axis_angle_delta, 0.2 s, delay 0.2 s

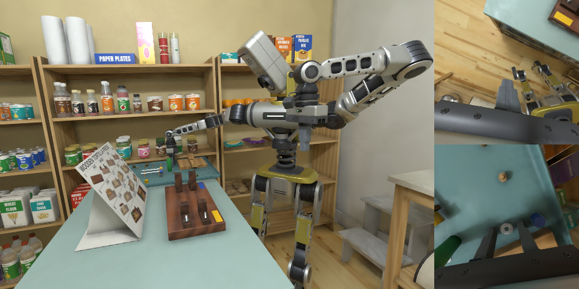R 67 -734 16, 0 0 -100, -82 -57 0, 40. L 380 200 288, 0 0 -100, -48 -88 0, 0. Base. Camera 1051 383 439, -78 -59 -20, -59 80 -4

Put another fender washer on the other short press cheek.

right position: 0.0 0.0 -0.1; rotation: 0.13 -0.60 0.79 0.1; gripper: 3.5
left position: 0.0 0.0 0.0
